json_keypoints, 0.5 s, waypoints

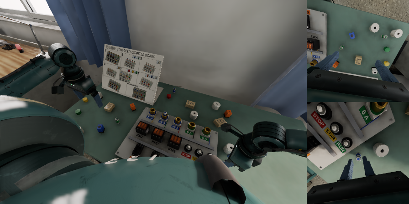R 352 -182 61, 0 0 -100, 94 -35 0, 29. L 304 447 175, 1 0 -100, 1 100 0, 110. Base. Head 25 47. Camera 101 34 547, 62 29 -73, 42 -91 0
{"right": {"points": [351.9, -181.6, 180.8, 329.0, -173.3, 60.8, 374.7, -190.1, 60.8]}, "left": {"points": [302.9, 447.2, 295.3, 304.8, 512.2, 175.4, 304.1, 382.2, 175.3]}, "base": [0.0, 0.0, 0.000], "head": [0.435, 0.820]}

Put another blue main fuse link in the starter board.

{"right": {"points": [353.9, -183.0, 157.6, 331.1, -174.6, 37.6, 376.8, -191.5, 37.6]}, "left": {"points": [303.0, 447.3, 295.8, 304.8, 512.3, 175.8, 304.2, 382.3, 175.8]}}
